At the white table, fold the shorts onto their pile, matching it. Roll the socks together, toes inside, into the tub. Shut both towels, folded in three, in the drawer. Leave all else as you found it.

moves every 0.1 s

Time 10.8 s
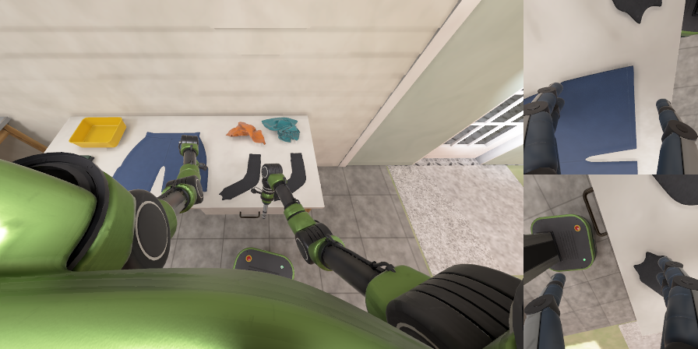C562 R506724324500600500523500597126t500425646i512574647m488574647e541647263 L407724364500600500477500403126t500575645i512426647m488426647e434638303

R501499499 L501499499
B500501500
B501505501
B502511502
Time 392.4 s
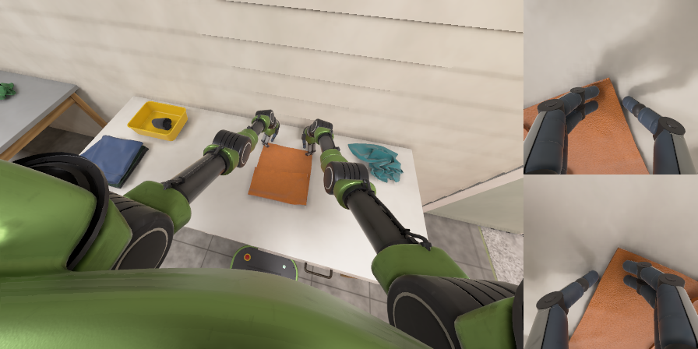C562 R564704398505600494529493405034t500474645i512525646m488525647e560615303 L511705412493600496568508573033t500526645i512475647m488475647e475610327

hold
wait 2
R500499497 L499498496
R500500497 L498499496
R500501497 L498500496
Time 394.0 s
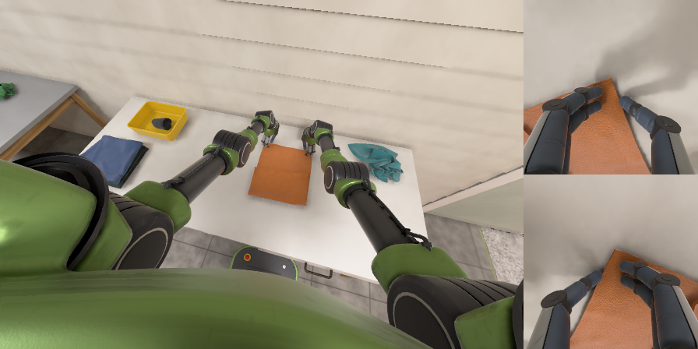C562 R564706397505600494529493405023t500480645i512520646m488520647e560615303 L510705411493600496568508573022t500520645i512481647m488481647e475610327

R500499494t500505500m500495500 Lt500496500i500505500m500506500
R500500495t500505500i500495500m500495500 L498498496t500495500i500505500m500506500
R501500495t500505500i500495500m500495500 L498499497i500505500m500506500
R501501496t500505500i500495500m500495500 L498500496t500495500i500505500m500506500
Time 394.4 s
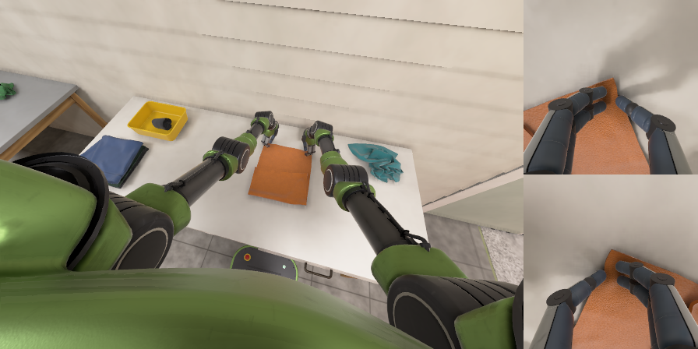C562 R565706396505600494529493405012t500486646i512515647m488515647e561617302 L510705411493600496568508573011t500515645i512486647m488488647e474614325

R501502495t500505500i500495500m500494500 L497501496t500495500i500505500m500506500
R500502495t500505500i500495500m500494500 L497502495t500495500i500505500m500506499
R500501494t500506500i500495500m500494500 Lt500495500i500506500m500507499
Rt500506500i500495500m500494500 L498502496t500495500i500506500
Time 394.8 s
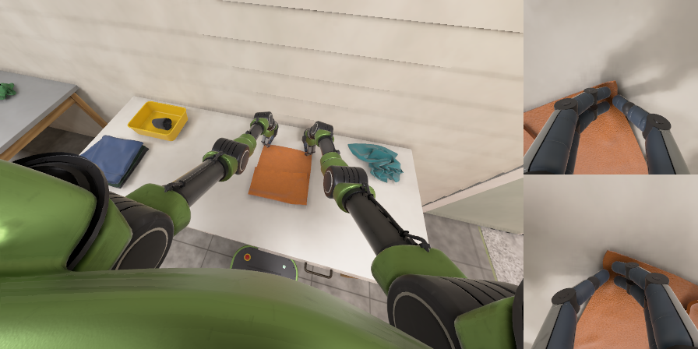C562 R565706396505600494529493405003t500490646i512509647m488511647e561618302 L509706411493600496568508573002t500511646i512492647m488493647e474615324

R500502496t500507499i500495500m500493499 Lt500494500i500506500m500506500
Rt500502499i500495500m500493499 Lt500499499i500506499m500502499
Ri500494500m500498499 Lt500493497i500505498m500506498
Ri500494500 Lt500487494i500509496m500511495
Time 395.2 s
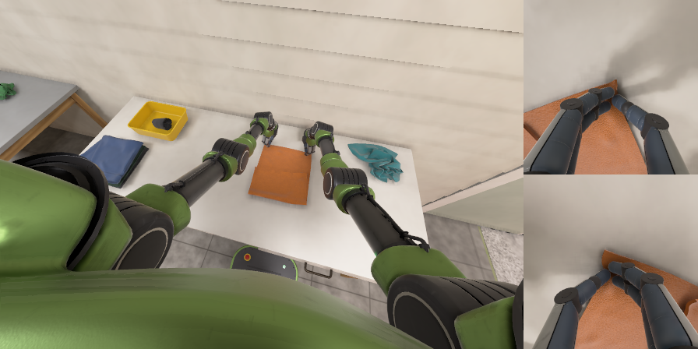C562 R565706396505600494529493405000t500491647i512506647m488509648e561619301 L509706411493600496568508573000t500510647i512496647m488494648e474615325

Rt500510496i500496497m500493497 Lt500481491i500512494m500515493
Rt500516493i500493495m500488495 Lt500482491i500512494m500515493
Rt500520490i500490493m500485493
Rt500517491m500486494
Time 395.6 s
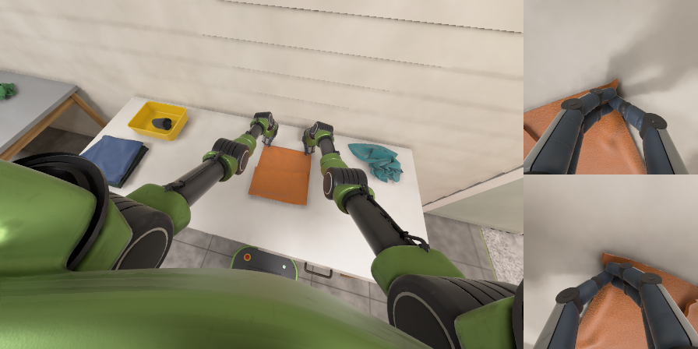C562 R565706396505600494529493405000t500495645i512502645m488506646e561619301 L509706410493600496568508573000t500506645i512499646m488498646e474615324

hold
Ri500491496
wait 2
R500499496 L498499496
R500496495 L498495495
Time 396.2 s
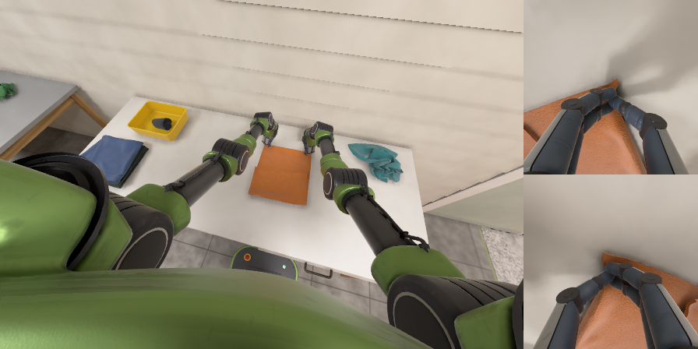C562 R565706396505600494529493405000t500496644i512502645m488504646e561619301 L509706410493600496568508573000t500506645i512499646m488498646e474616324

R500491495 L498491494
R500487494 L498486494
R499486494499500500500t500513493 L499485494
R499488495 L499487494
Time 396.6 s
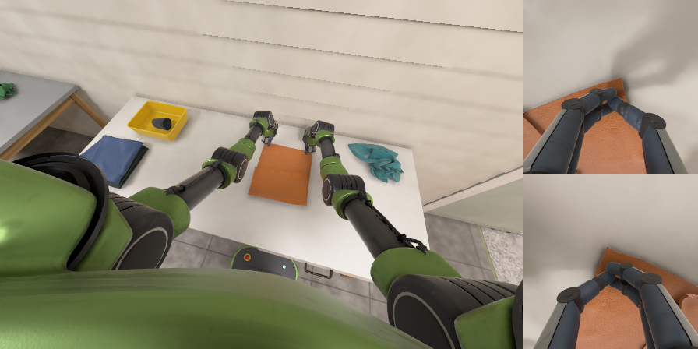C562 R565703394505600494529493405000t500498644i512502645m488503645e560623297 L509703409493600496568508573000t500504644i512499646m488499645e472622319

R499492497
L499496497
Lt500491496i500506497m500506497
hold
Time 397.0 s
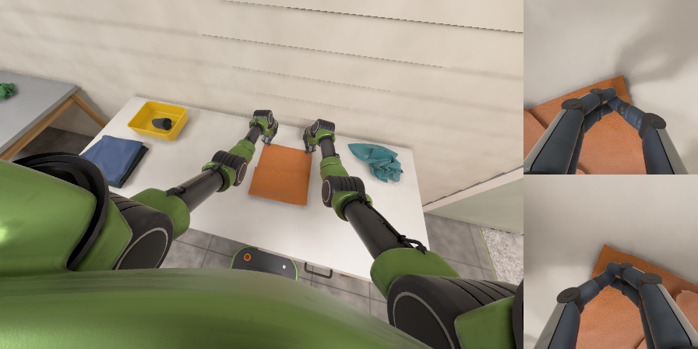C562 R565701394505600493529492405000t500498644i512502645m488503645e560624296 L508701408493600496568508573000t500504644i512499646m488499646e472624318

hold
Lt500492496i500505497m500505497
Rt500507496i500495497m500495497 Lt500497499i500502499m500502499
R500498498t500501500i500500499m500499500 Lt500501500i500499500m500499500
R499498498t500499500i500501500m500501500 Lt500499500
Lt500499500
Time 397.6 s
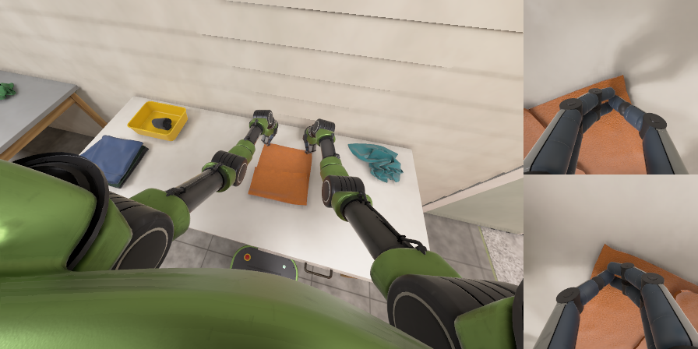C562 R565701394505600493529492405000t500496644i512504646m488505646e560624296 L508701408493600496568508573000t500505645i512497646m488497646e472624318

Lt500498499
hold
R500499498
Rm500499500 Li500501499
hold
R500498498 L500498499
Rt500502500e500507501 Lm500502500e501505502
Re500514499 Le500513500
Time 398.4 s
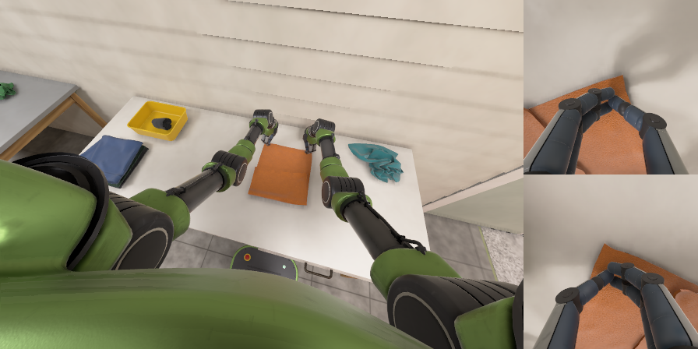C562 R564700394505600493529492405000t500496645i512504646m488505646e560624296 L509700408493600496568508573000t500505644i512497646m488497646e472623318

Re500521499 Li500502500e500520499
Re500521499 Le500521499
Re500518500 Lm500501499e500518500
R500499499e500513501 L499499498e501513501
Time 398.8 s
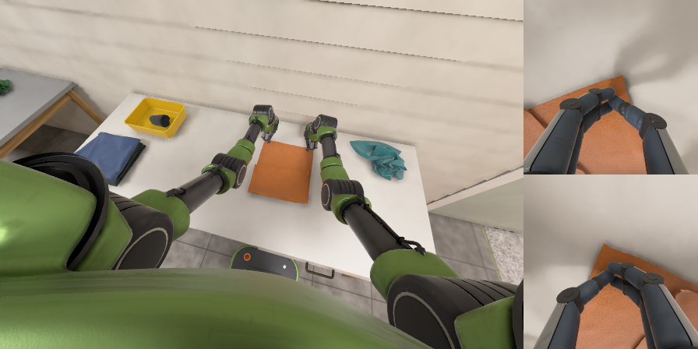C562 R564694393505600493529492405000t500496645i512504646m488505646e560626294 L509694408493600496568508573000t500505645i512497646m488497646e471625316

Re500506503 Li500501499e501506502
hold
L500499499
hold
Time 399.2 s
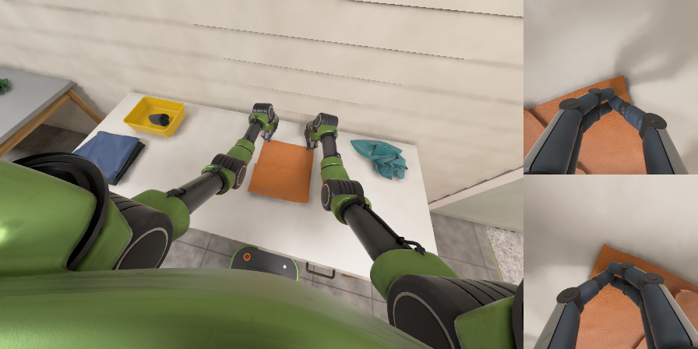C562 R564692394505600493529492405000t500496645i512504646m488505646e560626294 L508692408493600496568508573000t500505645i512497646m488497646e471626316

hold
hold
R499499500t500499500i500501501m500501500 L501499499499500500500t500499500i500499500m500499500
R499498501499499500500t500489501i500511501m500510501 L501499500t500510501i500489501m500489501
R499498502t500478501i500521501m500520501 L502499500498500501500t500523501i500477501m500482501
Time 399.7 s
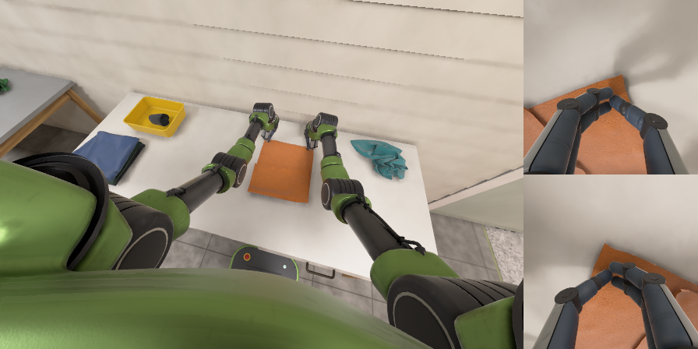C562 R564692394505600492529491405001t500491645i512509647m488509647e560626295 L509692409493600495568508573000t500510645i512492646m488492646e471625317

R499498502498500500500t500473500i500525500m500525500 L502499500t500526501i500473501m500478501
R499499502t500480500i500519500 L503499500498500501500t500519500i500480500m500479500
R498499502498500501500 L502498501
R498499502 L502498501498499500500
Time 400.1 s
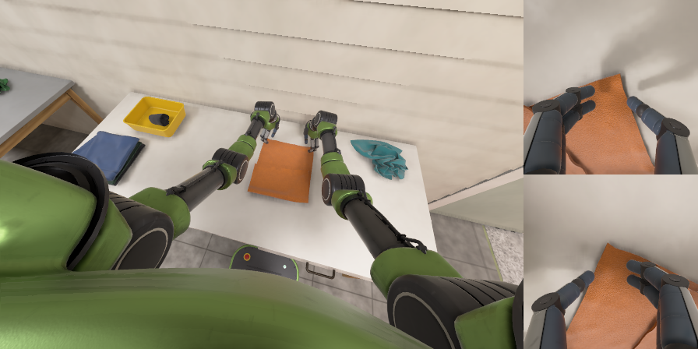C562 R564692395505599490529489405046t500468646i512531647m488531646e560623297 L510692409491599493568511573046t500532646i512469647m488470647e472622319

R498498502498500501500 L502498501
R499499502 L502498501498500500500
R499498502499500500500 L502499500
R499502501499500500500 L501502500
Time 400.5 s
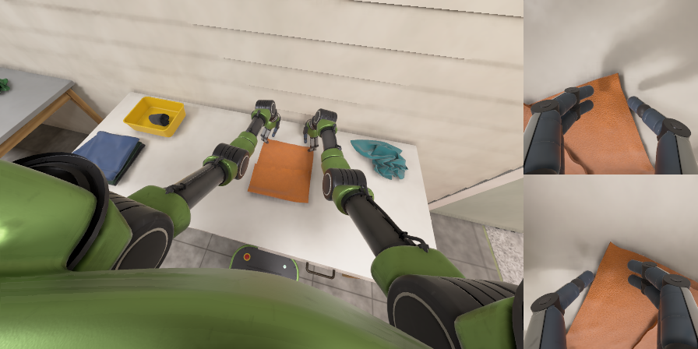C562 R564692396504599489529488405047t500467646i512532647m488532646e560619300 L510692410491599491567512573048t500533646i512468647m488468647e473619321

R499504500 L501504499
R500506499 L500506499
R500507498 L500507498
R500507498 L499507498
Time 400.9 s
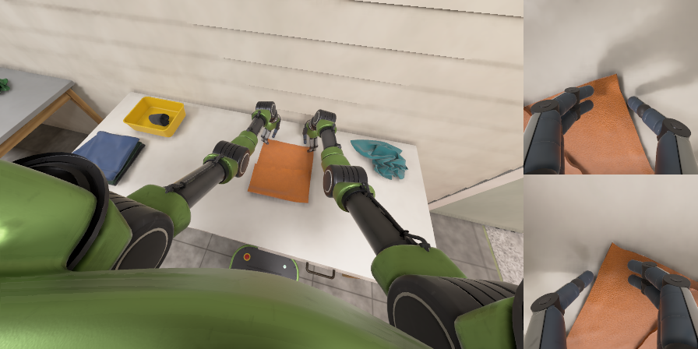C562 R563694397504599488529487405047t500467646i512532647m488532646e560617302 L511694410491599491568513573048t500533646i512468647m488468647e474617322

R500507498 L499506498500500500500
L499504498
hold
hold
